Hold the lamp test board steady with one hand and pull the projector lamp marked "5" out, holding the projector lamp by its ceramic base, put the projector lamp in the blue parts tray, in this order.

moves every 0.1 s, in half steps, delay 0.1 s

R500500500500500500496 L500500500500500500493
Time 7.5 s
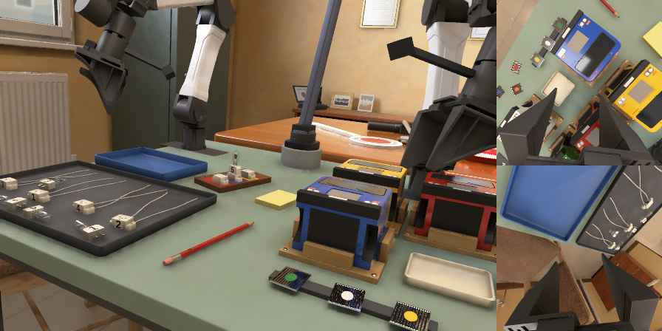C514 R428526457476589461529468410075 L556526369467592480503522598075

R507500499 L494498504498508499500
R517498496504498500497 L486496509496520500493
R533498492506496500500 L470490522494538500500
R551496490511494500496 L455484538491558501494
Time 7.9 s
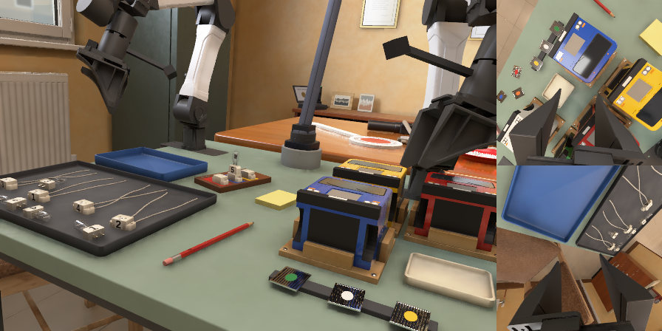C514 R431526456477590463530470410068 L553525371465592482515524596061

R565496489513492501500 L441484550488570502500
R571498489512492503497 L435486556486576503493
R574498488511492504500 L430490558483578504500
R574496486511492504496 L422494560483580504493
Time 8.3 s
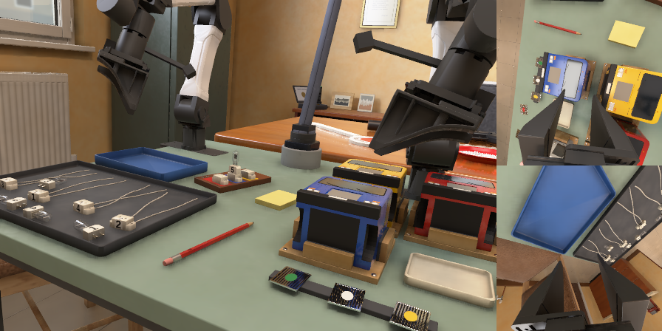C514 R443526454477592468535477409061 L541523381458590492556533576048

R574496486510492506500 L421498559484580507500
R572498488510494508497 L421500559484578509493
R573498490510494508500 L422502561483578510500
R575500491508492507496 L423502564483578510493
